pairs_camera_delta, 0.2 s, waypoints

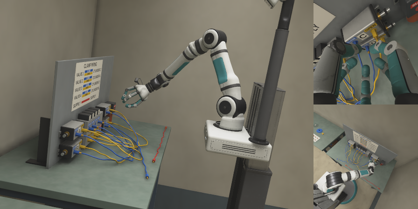R -182 -15 1917, -86 51 2, 51 85 9, 36, tips 0 -26 147, 24 -8 147, 16 21 147, -15 21 147, -25 -8 147. Base. Camera 565, 15 -97 -19

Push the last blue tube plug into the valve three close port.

position x=+17 y=+2 z=-52 rotation rx=-10.8 ry=+7.1 rz=+0.2 grip=+1 thumb thumb_x=+0 thumb_y=+0 thumb_z=+0 index index_x=+0 index_y=+0 index_z=+0 middle middle_x=+0 middle_y=+0 middle_z=+0 ring ring_x=+0 ring_y=+0 ring_z=+0 little little_x=-1 little_y=+0 little_z=+0 | base forward=+0 left=+0 turn_left=+0.0
